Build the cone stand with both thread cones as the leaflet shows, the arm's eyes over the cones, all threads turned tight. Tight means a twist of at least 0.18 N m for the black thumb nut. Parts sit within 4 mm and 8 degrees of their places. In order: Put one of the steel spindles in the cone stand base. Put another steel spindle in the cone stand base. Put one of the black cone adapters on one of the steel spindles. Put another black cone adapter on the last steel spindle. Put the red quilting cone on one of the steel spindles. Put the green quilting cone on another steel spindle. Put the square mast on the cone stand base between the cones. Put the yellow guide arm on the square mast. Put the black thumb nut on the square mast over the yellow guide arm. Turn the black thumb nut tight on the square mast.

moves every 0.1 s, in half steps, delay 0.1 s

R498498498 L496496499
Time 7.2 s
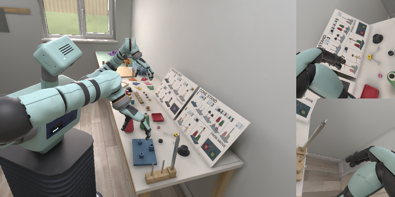C527 R495600377500600500594500467081t513490603i518589604m503590605e431553322 L499590498500600500406500533081t513510603i518411604m503410605e439593548

R496490499 L496490499
R494472499500500498500e489472508 L494474499500500498500e494474501
R492454499e482450513 L492456501e488454504
R492444501e482444513 L490444502e488442502
R494452499e488452512 L494450499e494446501
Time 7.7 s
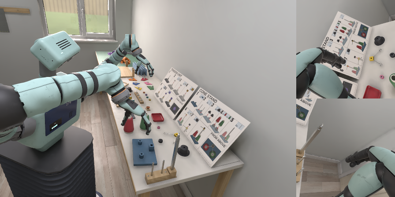C527 R495591378501600500594499466081t513490603i518589604m503590605e428544325 L498582499501600500406501534081t513510603i518411604m503410605e437585548

R500460498e492458512 L499460496e494450501
R504468497e494460511 L503466495e494454501
R503476495e495464509 L504472497e494460503
Re499476504 L502484498500500500500e494474503
R498498498500500500500 L498496498e498490500
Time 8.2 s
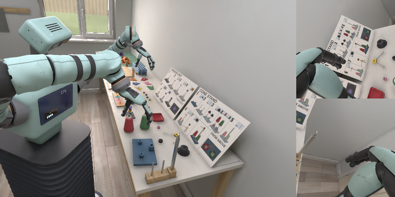C527 R495583377500600500594500466081t513490603i518589604m503590605e425533327 L499574498500600500406500534081t513510603i518411604m503410605e436573549

Le502504500
hold
hold
hold
L493496497500502500500
